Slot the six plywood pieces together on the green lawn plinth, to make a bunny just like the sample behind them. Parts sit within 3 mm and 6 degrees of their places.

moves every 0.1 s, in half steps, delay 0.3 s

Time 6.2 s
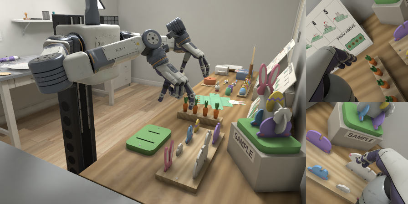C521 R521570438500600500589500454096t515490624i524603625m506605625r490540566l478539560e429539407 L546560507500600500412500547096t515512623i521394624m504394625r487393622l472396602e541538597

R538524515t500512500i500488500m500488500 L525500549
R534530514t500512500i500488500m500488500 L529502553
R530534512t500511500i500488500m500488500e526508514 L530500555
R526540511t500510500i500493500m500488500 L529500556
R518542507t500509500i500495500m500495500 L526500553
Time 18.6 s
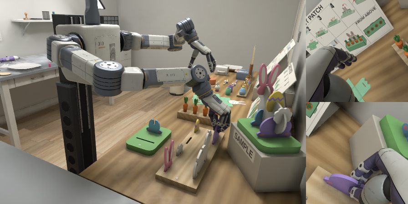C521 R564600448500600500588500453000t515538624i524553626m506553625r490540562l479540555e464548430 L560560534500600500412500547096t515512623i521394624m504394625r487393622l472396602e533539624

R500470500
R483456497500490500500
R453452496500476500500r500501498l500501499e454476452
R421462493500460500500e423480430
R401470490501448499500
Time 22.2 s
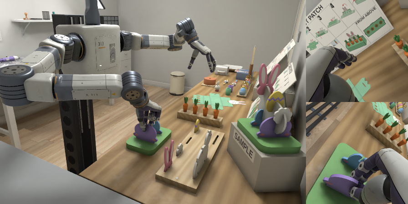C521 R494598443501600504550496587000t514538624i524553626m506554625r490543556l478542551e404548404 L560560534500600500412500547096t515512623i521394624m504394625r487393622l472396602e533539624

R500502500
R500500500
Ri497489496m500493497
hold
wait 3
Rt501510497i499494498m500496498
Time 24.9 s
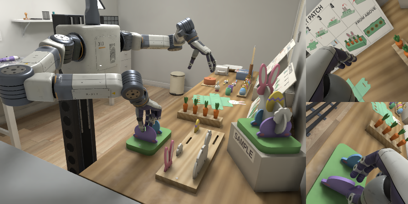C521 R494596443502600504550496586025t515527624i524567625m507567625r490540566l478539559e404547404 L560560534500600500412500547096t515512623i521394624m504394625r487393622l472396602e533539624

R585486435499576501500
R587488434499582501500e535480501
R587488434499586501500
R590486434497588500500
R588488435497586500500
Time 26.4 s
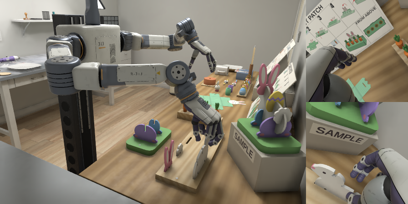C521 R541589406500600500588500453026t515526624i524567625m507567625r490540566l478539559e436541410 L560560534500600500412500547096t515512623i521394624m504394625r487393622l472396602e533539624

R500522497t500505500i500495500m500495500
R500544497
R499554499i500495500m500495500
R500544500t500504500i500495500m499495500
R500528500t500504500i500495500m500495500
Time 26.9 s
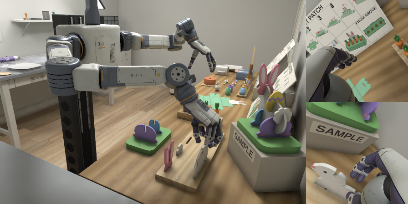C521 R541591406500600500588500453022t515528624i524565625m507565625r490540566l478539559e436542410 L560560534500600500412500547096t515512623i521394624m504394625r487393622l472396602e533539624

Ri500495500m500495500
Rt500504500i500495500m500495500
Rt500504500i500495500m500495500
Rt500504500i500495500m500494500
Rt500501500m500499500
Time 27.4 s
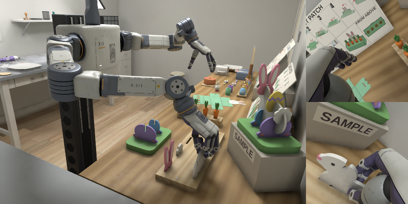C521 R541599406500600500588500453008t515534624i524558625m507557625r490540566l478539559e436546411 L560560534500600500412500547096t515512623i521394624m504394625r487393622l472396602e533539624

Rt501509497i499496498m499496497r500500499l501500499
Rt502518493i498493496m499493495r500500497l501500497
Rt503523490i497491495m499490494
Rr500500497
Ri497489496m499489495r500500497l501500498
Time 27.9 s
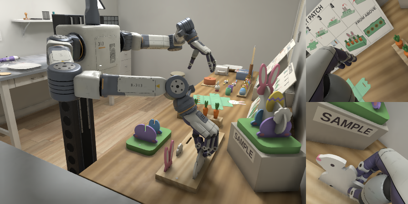C521 R541599406500600500588500453002t515536624i524554625m506554625r490540565l479539559e436546411 L560560534500600500412500547096t515512623i521394624m504394625r487393622l472396602e533539624

Rt502520492l501500498
Rr500500497l500500498
Rl500500498
Rt503521491r500501497l500500498
R500488500
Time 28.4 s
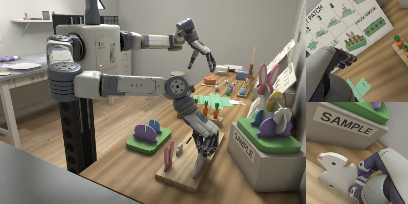C521 R541599406500600500588500453001t515538624i524554625m506554625r490540561l479539555e436546411 L560560534500600500412500547096t515512623i521394624m504394625r487393622l472396602e533539624

R500470500r500501498l500501498
R499442501
R497418503e494462494
R487404513501500499500r499501499l500501499e489456492
R473404527e480456489
R457422547
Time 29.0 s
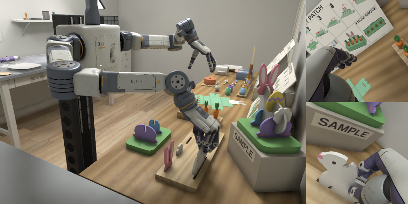C521 R541594406500600500588500453001t515538624i524554625m506553625r490541557l479540552e436544410 L560560534500600500412500547096t515512623i521394624m504394625r487393622l472396602e533539624

R440448564499500499500
R432472576
R426488579499500499500
R426498582
R425502583501500499500e462496491
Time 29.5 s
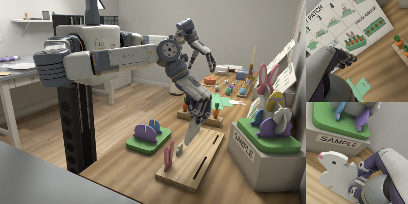C521 R533573415502600500588498453000t515538624i524554625m506553625r490542556l478541551e430535407 L560560534500600500412500547096t515512623i521394624m504394625r487393622l472396602e533539624

R426502582501500499500e469494492
R423502582e474494495
R426502582500500500500
R430504577t502521491r500501499l500501500
R444512563500500500500
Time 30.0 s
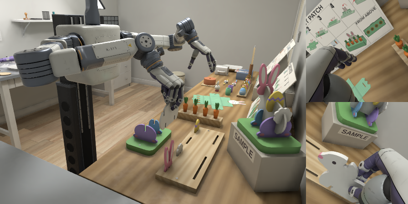C521 R513571437504600499588496453000t515538624i524554625m506553625r490542556l478541551e418534405 L560560534500600500412500547096t515512623i521394624m504394625r487393622l472396602e533539624

R467526537
R486526514
R496516504
hold
R501500501
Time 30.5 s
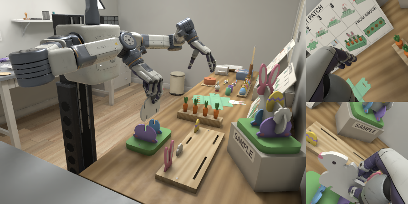C521 R500574452505600498588495453000t515538624i524554625m506553625r490543556l478542551e417535404 L560560534500600500412500547096t515512623i521394624m504394625r487393622l472396602e533539624

hold
hold
hold
R500502500499500499500
R499506501497498497500
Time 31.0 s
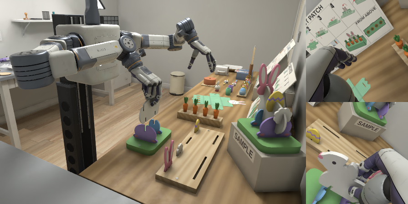C521 R499576452504600498588496453000t515538624i524554625m506553625r490543556l478542551e417536404 L560560534500600500412500547096t515512623i521394624m504394625r487393622l472396602e533539624

R499510501
R500512500497498497500
R500512500
R500512500
R500512500t501520492m499489494
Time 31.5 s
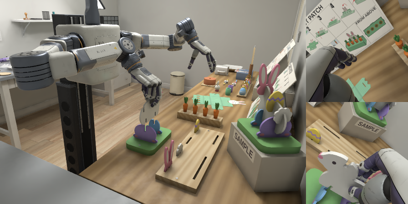C521 R499577452505600497588494454000t515538624i524554625m506554625r490543556l478542551e417536404 L560560534500600500412500547096t515512623i521394624m504394625r487393622l472396602e533539624

R500512500
R500512500
R500512500
R500510500
R500510500
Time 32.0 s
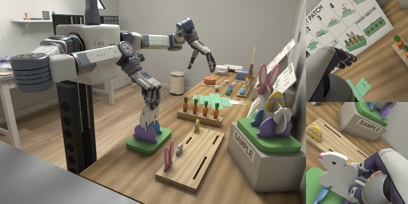C521 R499580452506600496588493454001t514538624i523554625m506553625r490543556l478542551e417538404 L560560534500600500412500547096t515512623i521394624m504394625r487393622l472396602e533539624

R500510500
R500512500
R500512500e500498500
R500512500
R500510500
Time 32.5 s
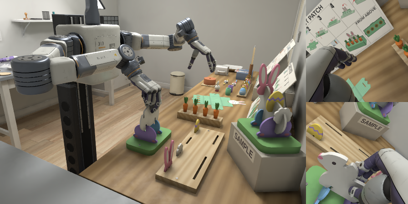C521 R499583452506600496588493454001t514538624i523553625m506553625r490543556l478542551e417540405 L560560534500600500412500547096t515512623i521394624m504394625r487393622l472396602e533539624

R500510500
R500512500
R500512500
R500512500
R500512500
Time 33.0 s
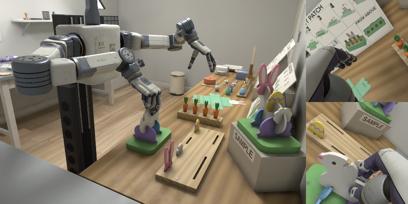C521 R499586452506600496588493454001t514538624i523553625m506553625r490543556l478542551e416540405 L560560534500600500412500547096t515512623i521394624m504394625r487393622l472396602e533539624

R500512500
R500510500
R500510500
R500512500
R500510500
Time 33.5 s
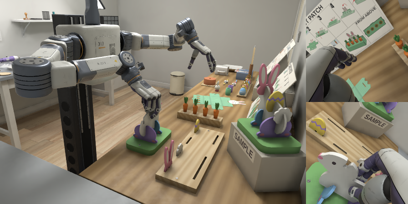C521 R499589452506600496588493454001t514538624i523553625m506553625r490543556l478542551e416542405 L560560534500600500412500547096t515512623i521394624m504394625r487393622l472396602e533539624

hold
R500500500
hold
hold
hold
hold
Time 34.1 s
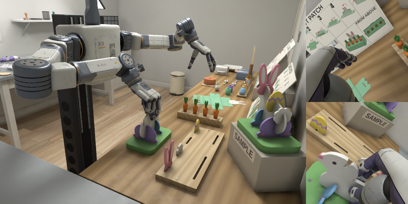C521 R499591452506600496588493454000t514538624i523553625m506553625r490543556l478542551e416543405 L560560534500600500412500547096t515512623i521394624m504394625r487393622l472396602e533539624

hold
Rt501512496i499494498m500494497
Rt500501500i500499500m500499500
Rt500498500i500502500m500502500
Rt500496500i500504500m500504500
Rt500491499i500512500m500511499r500499502l500499501
Rt500489500i500513500m500513500r500499504l501498503
Rt501493500i500509500m500509500l501498506
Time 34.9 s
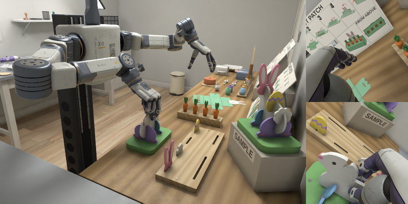C521 R499591452506600496588493454004t514536624i524555626m506555626r490543556l478542551e416543405 L560560534500600500412500547096t515512623i521394624m504394625r487393622l472396602e533539624

Rr500499506l501499503
Rl500500502
Rm501500500r500500503l500500502
R500494500r500500502l500500503
R500480500r500500502l500500502
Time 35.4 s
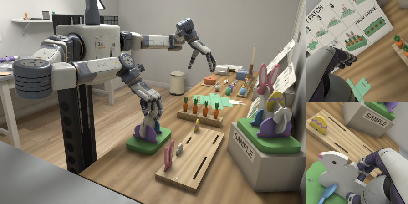C521 R499591452506600496588493454026t515526624i524567626m506567625r490541560l478540556e416543405 L560560534500600500412500547096t515512623i521394624m504394625r487393622l472396602e533539624

R500462500l500500502
R500444500l501500501
R506442491r500499501
R518452476l501499501
R526468464
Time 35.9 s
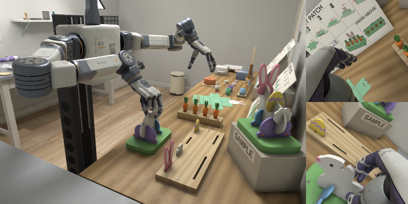C521 R499587452506600496588493454026t515526624i524567626m507567625r490541565l478540558e416541405 L560560534500600500412500547096t515512623i521394624m504394625r487393622l472396602e533539624

R525484466
R518496476
hold
hold
hold
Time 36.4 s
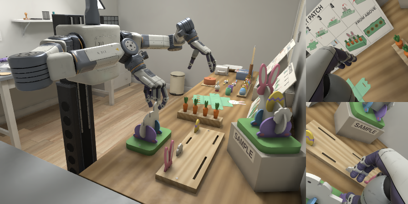C521 R504577447506600496589493454026t515526624i524567626m507567625r490540566l479539560e416537404 L560560534500600500412500547096t515512623i521394624m504394625r487393622l472396602e533539624

Ri500501500
Rt500492502i499510502m499492495
Rt500479502i497524502m498479478
Rt500469500i494532499m499477462
Rt500470497i494528496m499486459
Rt500480497m501497472
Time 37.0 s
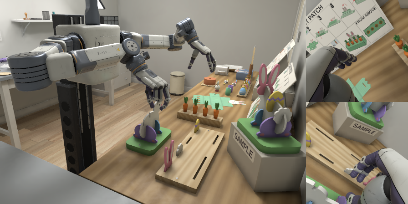C521 R505577445506600496589493454028t515525624i524570626m506566624r490540566l479539560e416537404 L560560534500600500412500547096t515512623i521394624m504394625r487393622l472396602e533539624

Ri496506498m501500487
Rm501500495
hold
R506500491t500512502i499490502
R518504476501500501500i500489502
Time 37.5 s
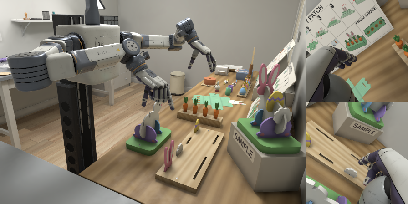C521 R505577445506600496588493454072t515488623i516606624m506544576r490540566l479539560e416537404 L560560534500600500412500547096t515512623i521394624m504394625r487393622l472396602e533539624

R529508461t500514501i500487501e501498501
R538510453503500503500t500510500i500489500e503494500
R542510449t500509499i500490499
R543512447501500501500t500510500i500489500
R540514447501500501500t500511500i500488500
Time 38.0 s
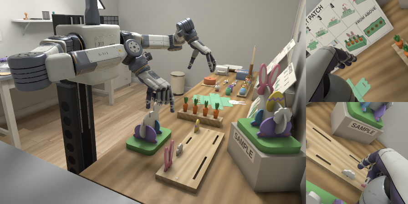C521 R508578441505600497589494454054t515500625i515594626m506543574r490540566l479539560e415537404 L560560534500600500412500547096t515512623i521394624m504394625r487393622l472396602e533539624

R539520449503500503500t500511500i500488500
R538530453t500509500i500488500
R533540460501502501500t500509500i500495500
R525552469500502503500t500508500i500495500
R517560480t500503499i500494499l500500499
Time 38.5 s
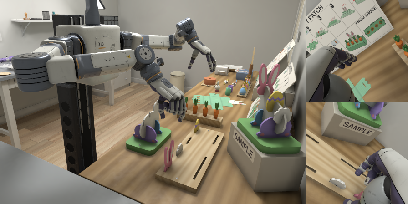C521 R518581428503600499589497454029t515515625i515576626m506543574r490540566l479539560e418538405 L560560534500600500412500547096t515512623i521394624m504394625r487393622l472396602e533539624

R508560489501500501500t500503500i500497500l501500500
R503552494t500506499i501494499l500500499
R501540499t500502500i500501500l500500501e501508501
R500520500
hold
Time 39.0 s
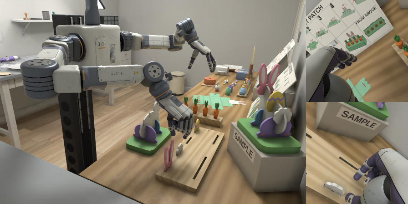C521 R523594421501600500588499453015t515525624i515566625m507543574r490540566l479539559e421543406 L560560534500600500412500547096t515512623i521394624m504394625r487393622l472396602e533539624

hold
Rt500499500
R500502500t500504500i500497500
R500516500i500496500l500500499
R500532500499500501500t500504500
R500542500t500504500i500496500
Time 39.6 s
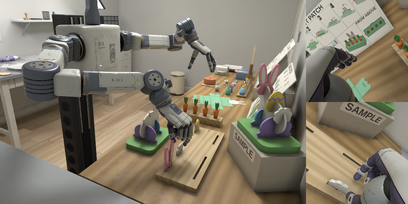C521 R523599420501600501588499453013t515527624i515567625m507543574r490540566l479539560e422544406 L560560534500600500412500547096t515512623i521394624m504394625r487393622l472396602e533539624

R501538501i500496500
R500524500t500504500i500496500
R500508500t500504500i501496500
Rt500504500i501496500
Rt500504500i501496500
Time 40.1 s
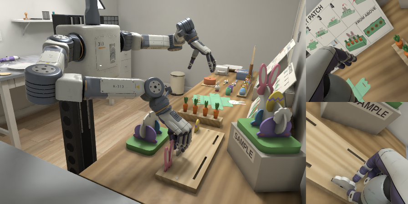C521 R523606420500600500588500453005t515532624i515562625m507543574r490540566l478539559e422547406 L560560534500600500412500547096t515512623i521394624m504394625r487393622l472396602e533539624

Rt500504500i500496500
Rt500504500i500496500
Rt500502499i500498499
Rt500506497i501493497m500500498r500501499l501500499
Rt501511495i502489495m500500497r500500497l501501497
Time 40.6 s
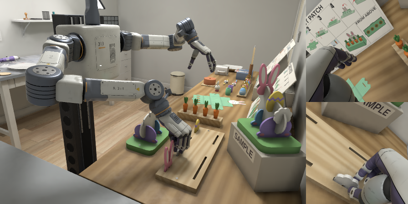C521 R523607420500600500588500453000t515537624i516556626m506543574r490540566l478539559e422548407 L560560534500600500412500547096t515512623i521394624m504394625r487393622l472396602e533539624

Rt501512496i502489496m500500497
Rm500500497r500500497
Rm500500497r500500497l501500498
Rm500500497l500500498
R500492500i502489496m500500497r500500497l500500498
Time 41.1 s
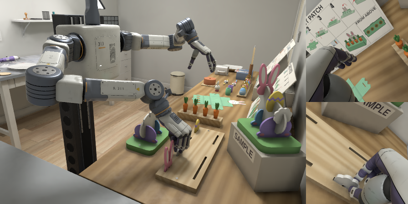C521 R523607420500600500588500453000t515539624i516555625m507543571r490540563l479540557e422548407 L560560534500600500412500547096t515512623i521394624m504394625r487393622l472396602e533539624

R500476500
R496458501500492500500m500500497r500501497l500501498
R485446507501476499500
R472444514503456500500m500500497r500501498l500501498
R461450520503442500500
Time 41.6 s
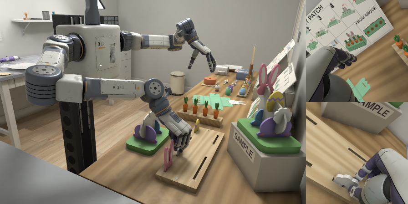C521 R523606420500600500588500453000t515539624i517555625m507544567r490540560l479540554e422547406 L560560534500600500412500547096t515512623i521394624m504394625r487393622l472396602e533539624

R456456525501432499500
R452460526501426499500m500501499r500501499l500501499
R451460527503422497500e452482495
R449460526503418497500
R452460526503420497500t502511496m500501499r499501499
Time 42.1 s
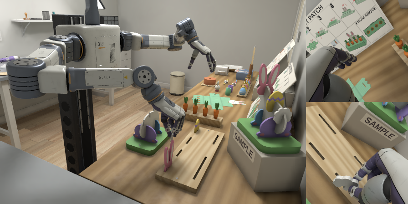C521 R516593424501600501599499490000t515539624i517555625m507544564r490541557l478541552e412542404 L560560534500600500412500547096t515512623i521394624m504394625r487393622l472396602e533539624

R452460526503422500500
R451460527503426500500
R451462527503432500500
R456474525503446500500
R470498516501462501500
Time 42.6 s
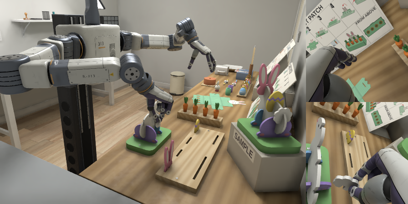C521 R503581432502600503580496560000t515539624i517555625m507545563r490542556l478542551e404539403 L560560534500600500412500547096t515512623i521394624m504394625r487393622l472396602e533539624

R483516509501478501500
R494514503501490501500
hold
hold
hold
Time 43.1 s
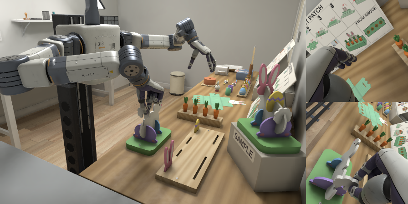C521 R495578437502600505554495584000t515539624i517555625m507545562r490543556l478542551e404540404 L560560534500600500412500547096t515512623i521394624m504394625r487393622l472396602e533539624

R500504500501504499500
R499508499506508497500
R499510499506508497500
R499510499
R500510500501502499500
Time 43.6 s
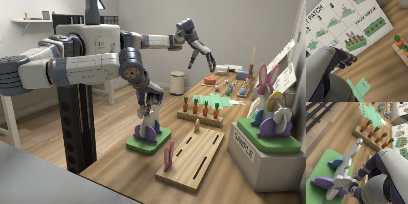C521 R495579437502600506554494584000t515539624i517555625m507545562r490543556l478542551e404540404 L560560534500600500412500547096t515512623i521394624m504394625r487393622l472396602e533539624

R500512500
R500512500t503510497r500501500
R500512500
R500510500e500498500
R500510500e500498500
